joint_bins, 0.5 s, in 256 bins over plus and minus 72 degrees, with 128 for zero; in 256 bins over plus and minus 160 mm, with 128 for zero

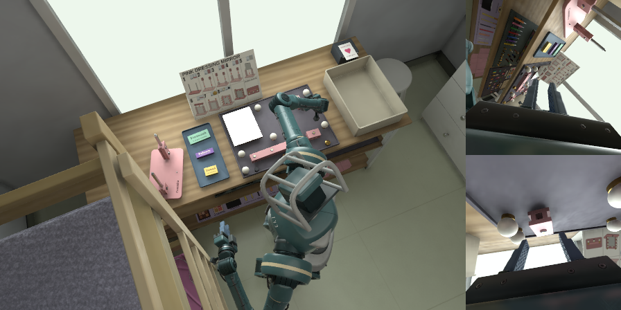R joints 80 58 134 87 -39 -74 56, 102 -748 75, 49 -51 -71, 71 70 -1, 60. L joints 6 50 -26 139 70 -49 98, 335 63 222, 30 -84 -46, 59 -21 78, 20. Torso joints 422. Base. Camera 124 388 1800, 15 -39 -91, -97 -23 -6

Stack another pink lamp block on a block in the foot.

116 132 148 112 128 141 126 140 128 128 128 128 128 128 128 47 128 128 128 128
